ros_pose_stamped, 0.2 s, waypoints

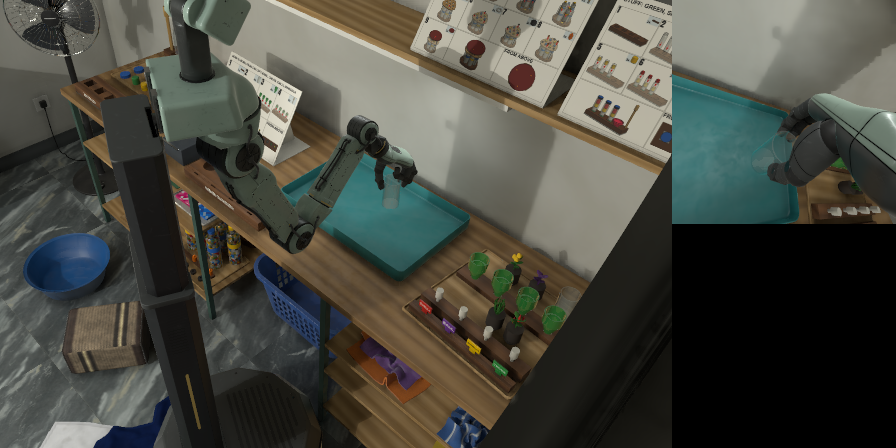R 606 206 236, 0 0 -100, 100 0 0, 51, tips 20 20 149, 31 90 150, 8 90 150, -13 51 67. Base. Camera -116 -1086 1400, 28 68 -68, 93 -36 3
pose: {position: {x: 0.6064, y: 0.2063, z: 0.2360}, orientation: {x: 0.707, y: 0.707, z: -0.001, w: 0.002}}
gripper: {position: 0.0508}
thumb: {thumb_x: 0.0197, thumb_y: 0.0201, thumb_z: 0.1486}
index: {index_x: 0.0307, index_y: 0.0897, index_z: 0.1500}
middle: {middle_x: 0.0083, middle_y: 0.0903, middle_z: 0.1498}
ring: {ring_x: -0.0133, ring_y: 0.0514, ring_z: 0.0673}
base: {forward: 0.0000, left: 0.0000, turn_left: 0.000}

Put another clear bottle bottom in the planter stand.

pose: {position: {x: 0.5653, y: 0.2367, z: 0.2268}, orientation: {x: 0.704, y: 0.710, z: -0.003, w: -0.003}}
gripper: {position: 0.0360}
thumb: {thumb_x: 0.0202, thumb_y: 0.0331, thumb_z: 0.1467}
index: {index_x: 0.0305, index_y: 0.0841, index_z: 0.1496}
middle: {middle_x: 0.0081, middle_y: 0.0835, middle_z: 0.1485}
ring: {ring_x: -0.0133, ring_y: 0.0505, ring_z: 0.0678}
